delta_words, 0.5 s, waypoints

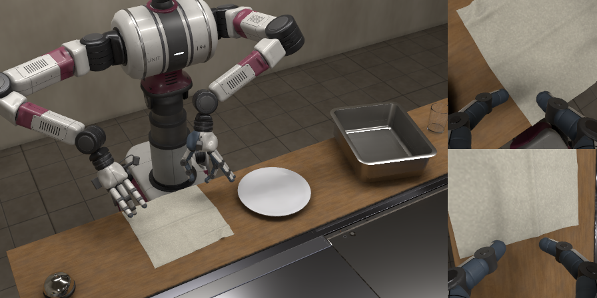R -287 1171 1230, 44 82 -36, 39 -54 -75, 38, tips 0 -28 145, 23 103 129, 0 27 147, -23 101 131. L -86 1147 1343, -9 90 -44, -99 -2 16, 31, tips 0 25 145, 23 -101 130, 0 -23 146, -23 -99 132. Camera 1231, -1 61 79, 100 1 0

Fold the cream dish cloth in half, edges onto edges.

R left 30 down 21 away 54 tipnear 4 ccw 1 tipright 3 close 1t500500500i500501500m500499500r500503497 L left 21 down 33 away 45 tipnear 16 cw 42 tipright 27 open 1t500500500i500498499m500499500r500497496
